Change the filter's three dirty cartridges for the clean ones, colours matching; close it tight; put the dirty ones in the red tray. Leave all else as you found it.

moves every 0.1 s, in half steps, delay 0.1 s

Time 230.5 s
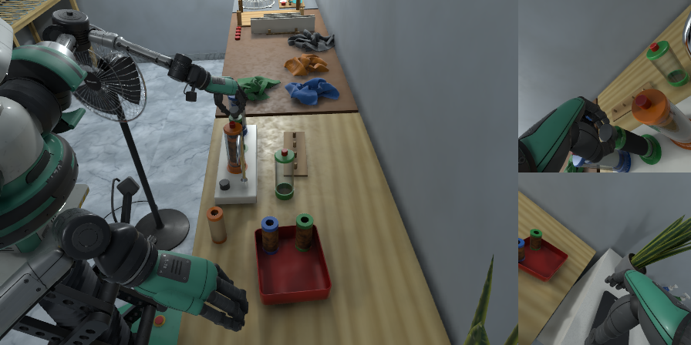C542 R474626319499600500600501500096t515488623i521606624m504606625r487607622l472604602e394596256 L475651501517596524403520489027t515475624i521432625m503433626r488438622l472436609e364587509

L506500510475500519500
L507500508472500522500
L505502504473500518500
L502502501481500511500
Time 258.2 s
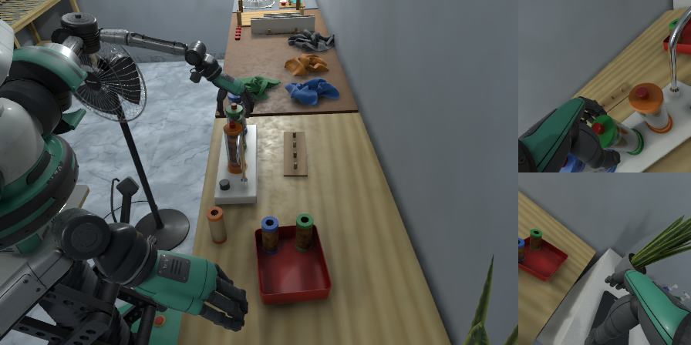C542 R474626319499600500600501500096t515488623i521606624m504606625r487607622l472604602e394596256 L475655501499600500400499494068t515495625i521412626m504412625r487411622l473411609e369590510

L500502500502408501500
L502500501502394501500
L504498502503386499500
L502498501503386499500m500502500r500502500l499501500
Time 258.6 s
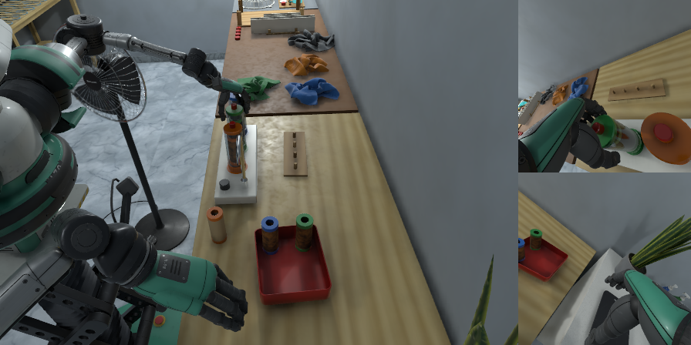C542 R473626319499600500600501500096t515488623i521606624m504606625r487607622l472604602e394596256 L475655501500600499421499439068t515495625i521412626m504412625r487411622l473411609e374592510

L499500502502386501500t500494500i500506500m500505500r500505500l499506500
L499500502501386503500t500491500i500509500m500505500
L500500500501384503500i500503500m500505500r500505500l500505500e601524471
L499500497501388503500t500497500i500504500m500505500r500505500
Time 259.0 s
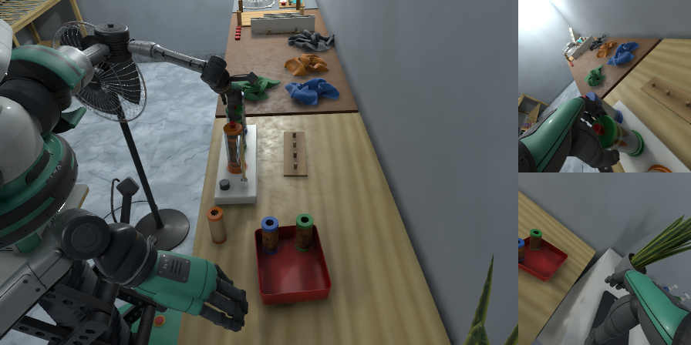C542 R474626319499600500600501500096t515488623i521606624m504606625r487607622l472604602e394596256 L475654502501600500492500400059t515490625i521417626m504416625r487415622l472417609e393598508

L499498497501424503500t501497500m500501500r500506500l500503500
L496500498500466504500t502475495i500515498m500506499r500505500
L498500499t504456486i499525495m500512497
Lt505450480i499529492m500515496
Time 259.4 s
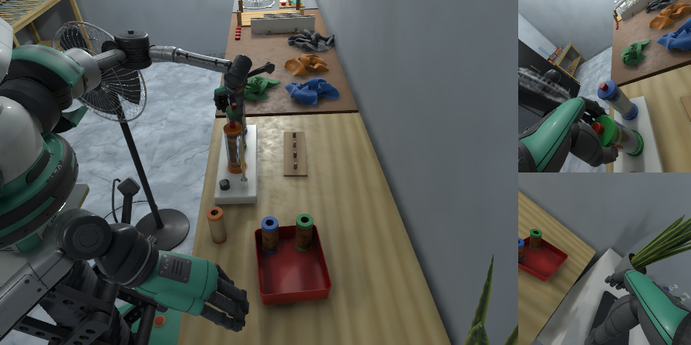C542 R474626319499600500600501500096t515488623i521606624m504606625r487607622l472604602e394595256 L475655502500600500546500411052t515486625i521419626m504418625r487421622l472420609e406601503

Lt506449478i498531491m501516496
L497500501500504500500i498534490m501520495r500503500l500503500
L497500501500538500500t505455482i498531493m501518496r500505500l500505500
L496500503497580501500t503462487i499527494m501515497
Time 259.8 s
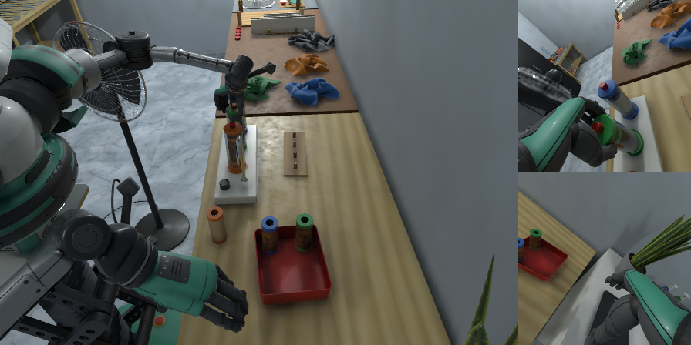C542 R474626319499600500600501500096t515488623i521606624m504606625r487607622l472604602e394595256 L476655501500600500545500411049t515482624i521419625m503418625r487423622l472421609e406601503

L496500503497606501500t501470492i500522496m502512498
L496500503500614500500t500478495i500518497m502510498
L497500501500616500500t499486498i499513499m501507499
L499502502497614501500t499490498i499510499m501505499
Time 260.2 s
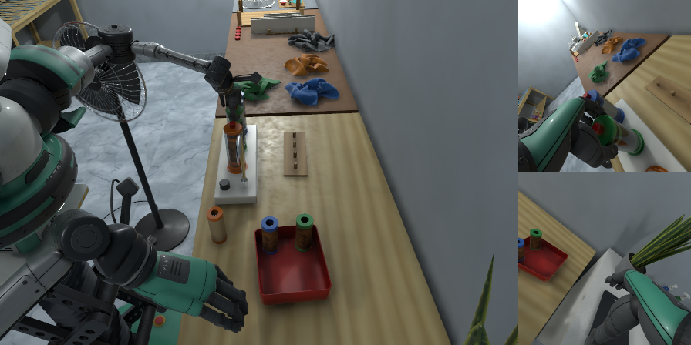C542 R473626319499600500600501500096t515488623i521606624m504606625r487607622l472604602e394595256 L475655501500600500479500402050t516485624i522420625m504419625r487427622l472425609e391597509

L499502502497612501500t499488498
L498502499498612499500t499481497i499512499m501506499e421478502
L498500499498604499500t501469493i499517497m501508499
L497500501497590501500t503456486i499525495m501513498
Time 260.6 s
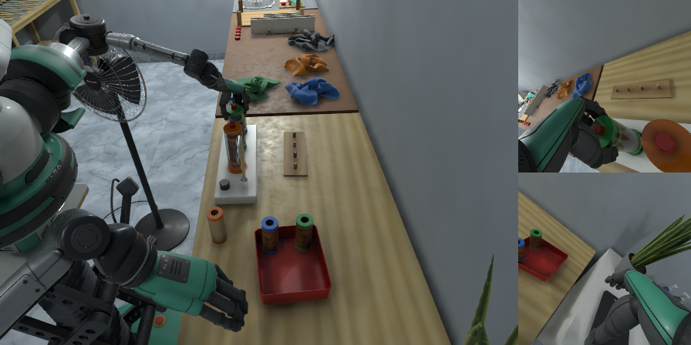C542 R474626319499600500600501500096t515488623i521606624m504606625r487607622l472604602e394596256 L475655501499600501414499449051t515487624i522421625m504420625r487427622l472425609e373591510

L499502502497584501500
L501502503498582499500t503458487m501514497r500501500l500501500
L501500503498582499500t503462488i498523495m501513497
L501502503497584501500t502467492i498520496m501511498
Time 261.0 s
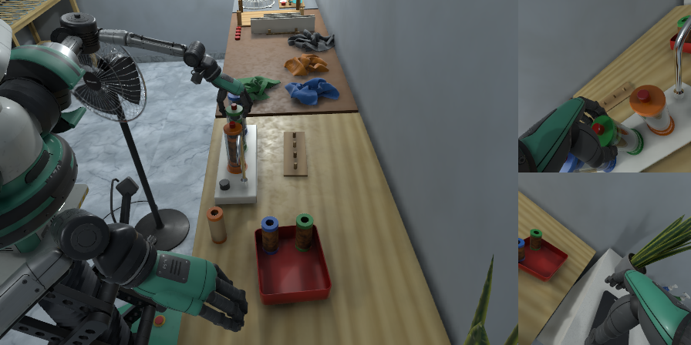C542 R473626319499600500600501500096t515488623i521606624m504606625r487607622l472604602e394596256 L475655501500600501400499509049t515485624i522421625m504420625r487428622l472425609e369590510

L504500502497592501500t501474494i498517497m500509498
L504500502497600501500t500481497i499513498m500507499
L504500500497608501500t499484498i499511499m501506499
L504500500497612501500t499485498
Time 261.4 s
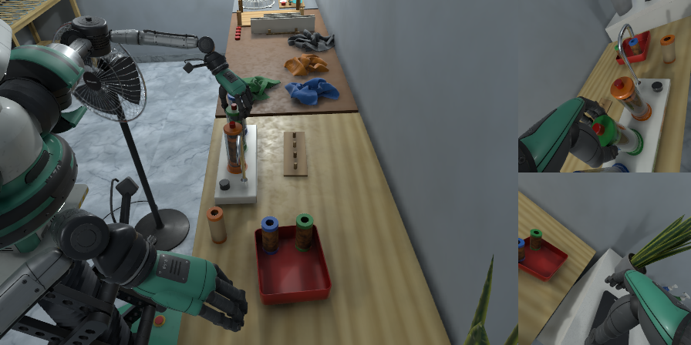C542 R473626319499600500600501500096t515488623i521606624m504606625r487607622l472604602e394596256 L475655502500600501427499568050t516485624i522420625m504420625r487428622l472426609e378593510

L504498500497614501500t499482497i499512498
L504498500497616501500t500473495i499516498m500508499e612516466
L504498500500616500500t501464491i498521496m500511498
L504496500500610500500t501469493i498517497m500509498
